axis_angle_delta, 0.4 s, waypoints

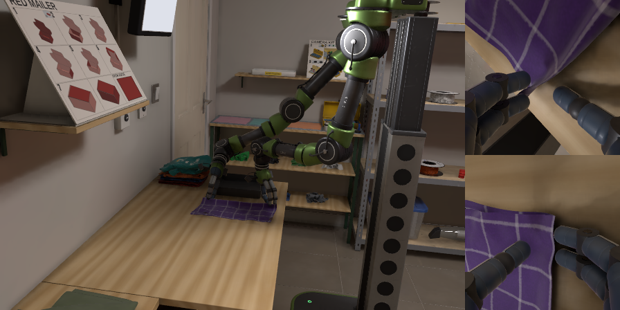R 619 35 25, 15 44 -88, 9 -90 -44, 21, tips 0 -19 145, 12 19 147, -12 19 147. L 361 32 25, -35 45 -82, 37 -74 -57, 20, tips 0 18 145, 12 -19 146, -12 -18 147. Base. Camera 249 1693 678, 16 -95 -27, -98 -18 4

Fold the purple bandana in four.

right position: -0.1 0.0 0.1; thumb: 0.0 0.0 0.0; index: 0.0 0.0 0.0; middle: 0.0 0.1 0.0
left position: 0.1 -0.1 0.2; gripper: 2.5; thumb: 0.0 0.4 0.1; index: 0.0 -0.1 0.0; middle: 0.0 0.0 0.0
base: 0.0 0.0 0.0
